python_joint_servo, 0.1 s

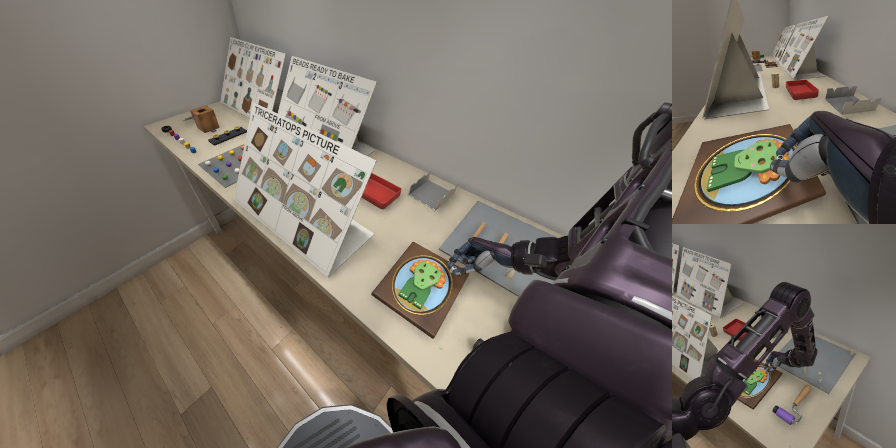R joints 150 60 121 106 -110 -58 -114, 278 -416 69, 14 64 -76, 98 -21 0, 0, tips 13 30 104, 13 48 105, 5 37 59, -8 35 52, -18 33 48. Torso joints 612. Base. Camera 121 -39 552, 60 -30 -74, -45 -89 0
arm.servo_j([2.621, 1.053, 2.112, 1.845, -1.917, -1.006, -1.996])
arm.gripper.move(0.000)
arm.move_thumb(0.013, 0.030, 0.104)
arm.move_index(0.013, 0.048, 0.105)
arm.move_middle(0.005, 0.037, 0.059)
arm.move_ring(-0.008, 0.035, 0.052)
arm.move_little(-0.018, 0.033, 0.048)
torso.move(0.612)
base.move(0.000, 0.000, 0.000)

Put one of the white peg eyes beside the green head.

arm.servo_j([2.601, 1.060, 2.216, 1.902, -1.912, -0.913, -2.043])
arm.move_thumb(0.013, 0.032, 0.104)
arm.move_index(0.013, 0.046, 0.105)
